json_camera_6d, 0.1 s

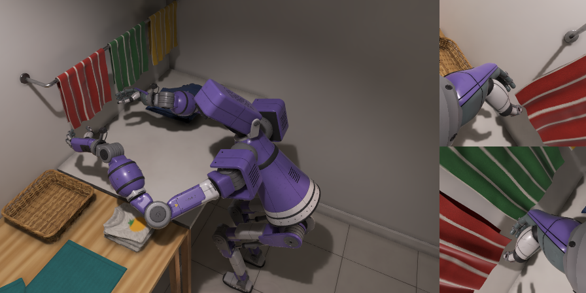R -456 -217 1590, -93 30 -19, -33 -55 76, 45, tips 15 17 124, 22 77 125, 4 77 125, -12 78 122. L -565 -64 1414, -33 -55 77, 93 -30 19, 45, tips 15 -17 124, 21 -77 125, 4 -77 125, -13 -78 122. Base. Camera 2032, 5 -72 -69
{"right": {"position": [-0.456, -0.217, 1.590], "rotation": [-0.126, -0.775, -0.619, -0.332, -0.555, 0.763], "gripper": 0.045, "thumb": [0.015, 0.017, 0.124], "index": [0.022, 0.077, 0.125], "middle": [0.004, 0.077, 0.125], "ring": [-0.012, 0.078, 0.122]}, "left": {"position": [-0.565, -0.064, 1.414], "rotation": [-0.127, -0.778, -0.615, 0.934, -0.303, 0.190], "gripper": 0.045, "thumb": [0.015, -0.017, 0.124], "index": [0.021, -0.077, 0.125], "middle": [0.004, -0.077, 0.125], "ring": [-0.013, -0.078, 0.122]}, "base": [0.000, 0.000, 0.000]}

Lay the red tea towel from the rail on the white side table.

{"right": {"position": [-0.469, -0.217, 1.589], "rotation": [-0.128, -0.778, -0.616, -0.333, -0.551, 0.765], "gripper": 0.045, "thumb": [0.015, 0.017, 0.124], "index": [0.021, 0.077, 0.125], "middle": [0.004, 0.077, 0.125], "ring": [-0.013, 0.079, 0.122]}, "left": {"position": [-0.573, -0.072, 1.420], "rotation": [-0.131, -0.779, -0.613, 0.933, -0.305, 0.189], "gripper": 0.046, "thumb": [0.015, -0.017, 0.124], "index": [0.021, -0.078, 0.125], "middle": [0.004, -0.078, 0.125], "ring": [-0.013, -0.078, 0.122]}, "base": [0.000, 0.000, 0.000]}
